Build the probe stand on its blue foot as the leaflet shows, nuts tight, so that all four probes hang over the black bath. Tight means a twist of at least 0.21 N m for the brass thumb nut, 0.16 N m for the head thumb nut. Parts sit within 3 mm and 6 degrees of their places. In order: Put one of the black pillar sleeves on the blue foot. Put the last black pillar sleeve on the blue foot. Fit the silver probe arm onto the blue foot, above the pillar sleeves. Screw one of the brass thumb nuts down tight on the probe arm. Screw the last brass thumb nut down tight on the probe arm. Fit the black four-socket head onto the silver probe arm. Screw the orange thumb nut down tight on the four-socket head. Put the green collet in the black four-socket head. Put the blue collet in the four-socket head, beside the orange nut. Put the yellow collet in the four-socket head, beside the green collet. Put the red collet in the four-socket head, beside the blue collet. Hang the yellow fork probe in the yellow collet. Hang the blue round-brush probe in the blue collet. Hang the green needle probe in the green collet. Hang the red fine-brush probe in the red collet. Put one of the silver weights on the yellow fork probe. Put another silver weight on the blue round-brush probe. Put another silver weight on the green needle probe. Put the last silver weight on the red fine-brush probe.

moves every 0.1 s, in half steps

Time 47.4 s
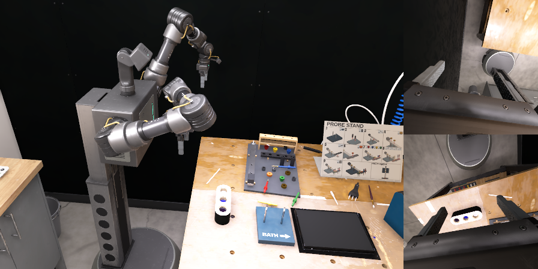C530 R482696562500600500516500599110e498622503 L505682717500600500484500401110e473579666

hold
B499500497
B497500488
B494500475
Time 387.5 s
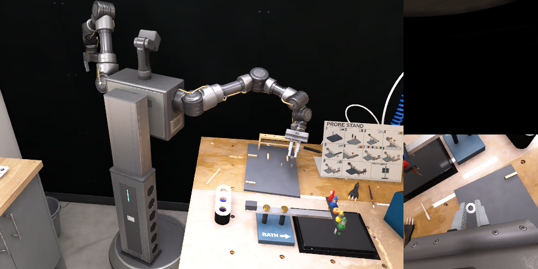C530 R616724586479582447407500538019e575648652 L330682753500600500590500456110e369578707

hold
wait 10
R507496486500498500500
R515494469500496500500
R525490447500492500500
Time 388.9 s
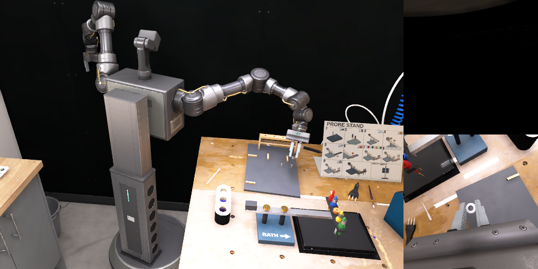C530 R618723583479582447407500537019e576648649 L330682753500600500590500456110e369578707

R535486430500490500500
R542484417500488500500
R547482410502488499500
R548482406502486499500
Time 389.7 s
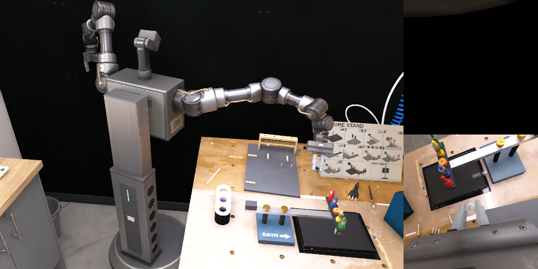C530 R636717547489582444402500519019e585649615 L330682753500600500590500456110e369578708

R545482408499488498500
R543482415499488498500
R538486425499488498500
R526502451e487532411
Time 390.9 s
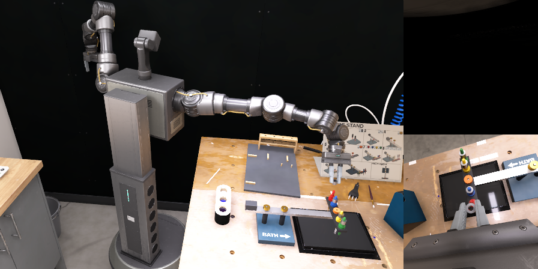C530 R647716525495582443400500509019e583655582 L330682753500600500590500456110e369578707

R499504490
R496508480
R495510475
R497510479
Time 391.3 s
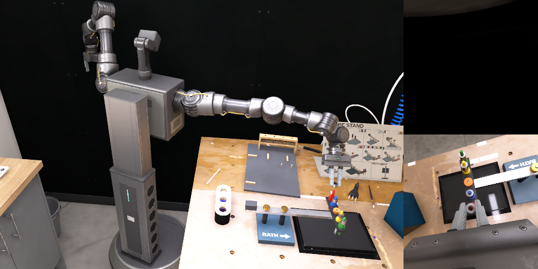C530 R646717522495582443400500509019e582657580 L330682753500600500590500456110e369578708

R500514487
R500516494
R500518500
R498520501
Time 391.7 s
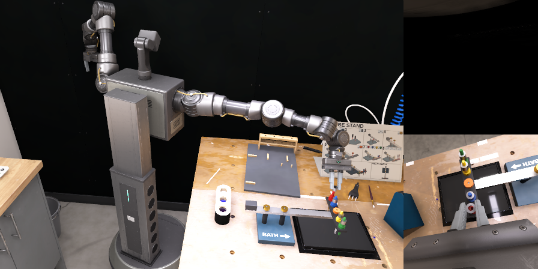C530 R646721520495582443400500509019e582660578 L330682753500600500590500456110e369578708

R500524503
R501528502
R500528500
R498524501
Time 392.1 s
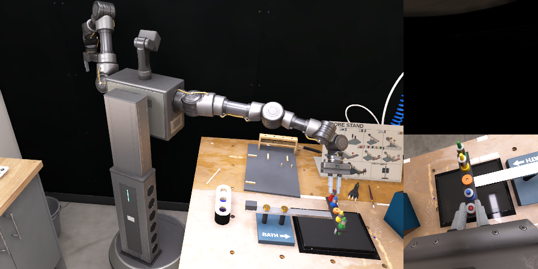C530 R646726520495582443400500509019e582663579 L330682753500600500590500456110e369578707

R500514503
hold
R500500500
hold
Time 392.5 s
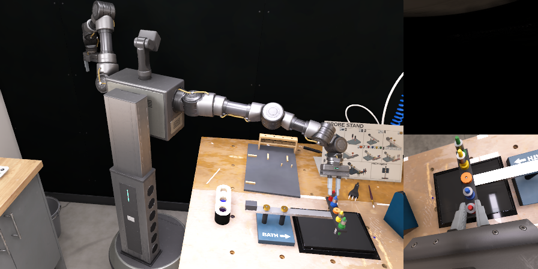C530 R646728520495582443400500509019e582664580 L330682753500600500590500456110e369578707

R500500500501500502513
hold
R498498501500500500500
hold
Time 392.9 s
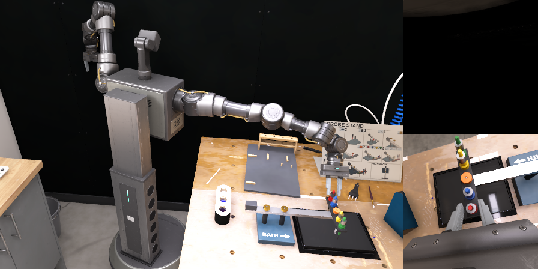C530 R646728520494582443400500509033e582664579 L330682753500600500590500456110e369578708

R498496501 L499500498
R500480500 L498500489
R498462501500500500538 L496502477e513498497
R492442507 L494500466e523498502
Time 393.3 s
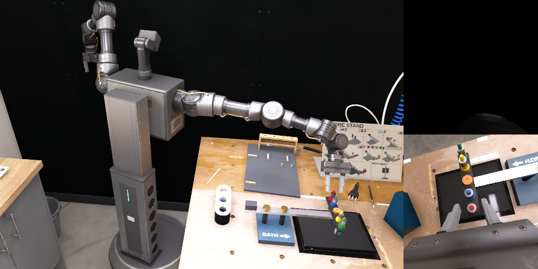C530 R646723521495582443400500509054e582662579 L329682750500600500590500456110e370578707

R482428513e503444519 L493500458e528500502
R470412523e509426556 L492500457e528502505
R456402532 L492502460e526504506
R454398539 L493500467e521502506
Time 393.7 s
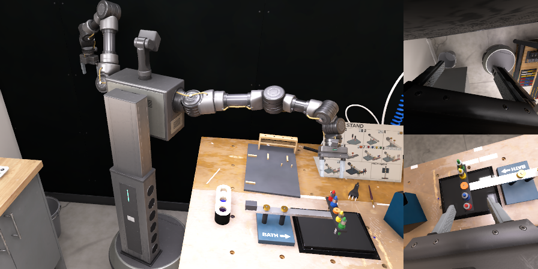C530 R640705526495582443400500509070e583648590 L328682741500600500590500456110e376578708

R456408538 L495502475e515504505
R467432529 L497500484e508502503
R477456517
R490482506
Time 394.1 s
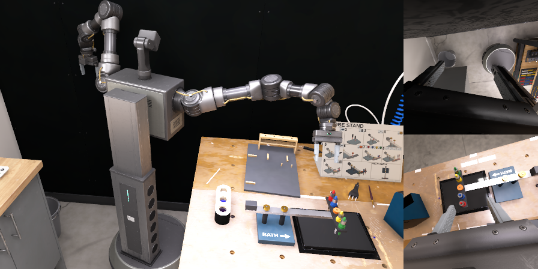C530 R634691531495582443400500509070e583639604 L327682738500600500590500456110e378579708

hold
hold
R498500501
hold
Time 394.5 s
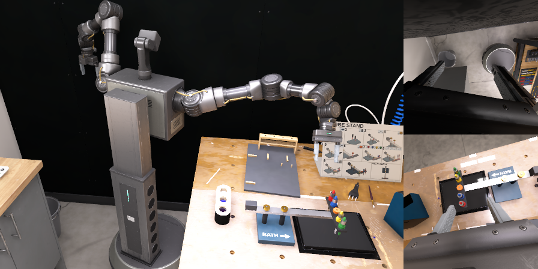C530 R634692531495582443400500509070e583638604 L327682738500600500590500456110e378579708

hold
hold
hold
R502500499
R502500499
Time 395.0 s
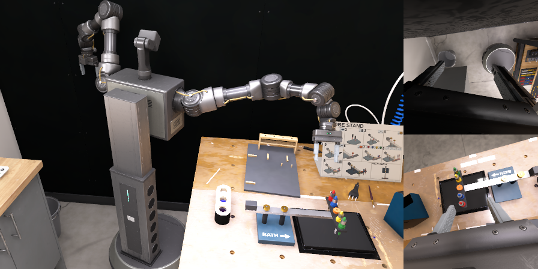C530 R634692531495582443400500509070e583638604 L327682738500600500590500456110e378579708

hold
hold
hold
hold
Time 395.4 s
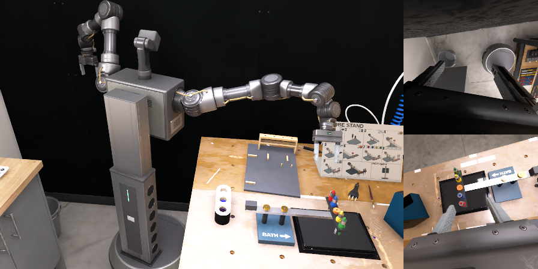C530 R634692531495582443400500509070e583638604 L327682738500600500590500456110e378579708

hold
hold
hold
hold
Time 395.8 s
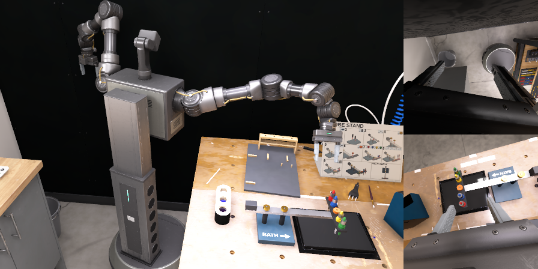C530 R634692531495582443400500509070e583638604 L327682738500600500590500456110e378579708

done
